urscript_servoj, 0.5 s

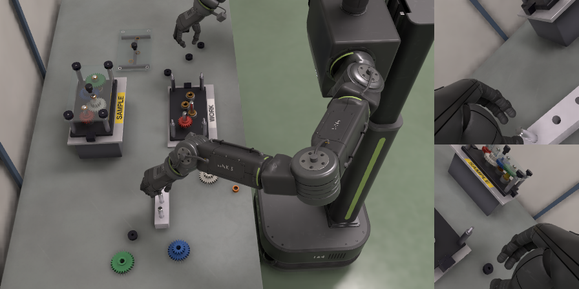R joints 121 54 -124 128 62 -57 74, 481 -164 152, 0 0 -100, 98 18 0, 20, tips 13 23 105, 20 55 105, 6 56 105, -8 34 55, -18 33 50. L joints 107 64 -121 101 65 -45 50, 569 330 90, 0 0 -100, -100 0 0, 23, tips 12 -21 105, 20 -57 106, 5 -57 106, -9 -34 56, -18 -33 50. Torso joints 710. Base. Camera 457 1000 1173, -3 -60 -80, -100 5 0
servoj([2.1134, 0.9344, -2.1639, 2.2345, 1.0841, -0.9905, 1.2938]) # right
rq_move(192) # right
set_thumb([0.013, 0.023, 0.105]) # right
set_index([0.020, 0.055, 0.105]) # right
set_middle([0.006, 0.056, 0.105]) # right
set_ring([-0.008, 0.034, 0.055]) # right
set_little([-0.018, 0.033, 0.050]) # right
servoj([1.8663, 1.1201, -2.1170, 1.7693, 1.1379, -0.7882, 0.8752]) # left
rq_move(181) # left
set_thumb([0.012, -0.021, 0.105]) # left
set_index([0.020, -0.057, 0.106]) # left
set_middle([0.005, -0.057, 0.106]) # left
set_ring([-0.009, -0.034, 0.056]) # left
set_little([-0.018, -0.033, 0.050]) # left
set_torso([0.710])
set_base([0.000, 0.000, 0.0000])

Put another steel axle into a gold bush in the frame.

rq_move(191) # right
set_index([0.020, 0.055, 0.106]) # right
servoj([1.8097, 1.1116, -2.1202, 1.7566, 1.0796, -0.7450, 0.9190]) # left
rq_move(180) # left
set_middle([0.005, -0.058, 0.105]) # left
set_base([0.000, 0.000, -0.0001])
